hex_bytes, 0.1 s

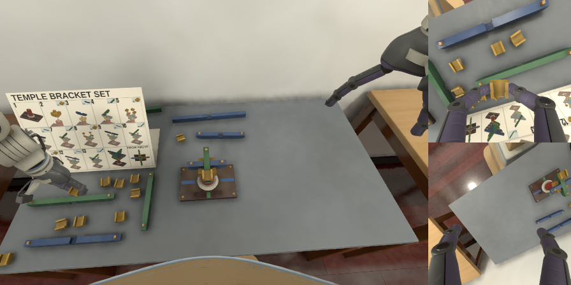R 294 280 264, 1 100 -1, -87 1 49, 126, tips 0 -74 146, 0 74 147. L -417 585 241, -1 100 1, -97 -1 23, 25, tips 0 21 145, 0 -21 146. Base. Head 0 54. Camera 702, 0 82 58, 100 0 0

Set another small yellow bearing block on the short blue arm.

80080080080080080000080080080080080080075A72679581D80D927EB9800800800800800800800800800800800
